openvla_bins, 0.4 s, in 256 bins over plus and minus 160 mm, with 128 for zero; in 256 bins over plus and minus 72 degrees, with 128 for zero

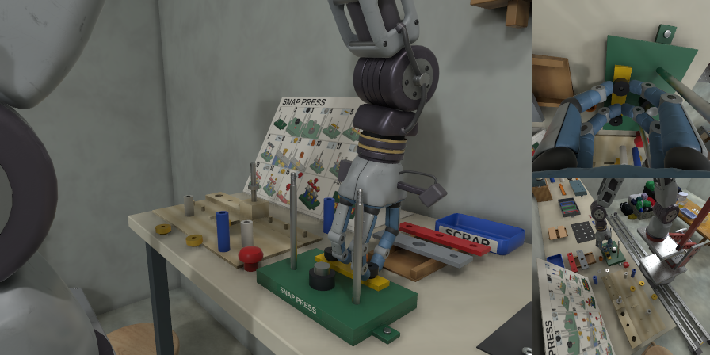R 131 117 534, -11 96 27, -70 12 -71, 17, tips 18 -16 147, 18 17 146, -18 5 142, -18 -6 142. Camera 1104, -2 -97 -22

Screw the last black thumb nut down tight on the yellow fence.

129 128 129 128 139 131 5 128 127 128 128 129 129 128 129 129 128 128 128
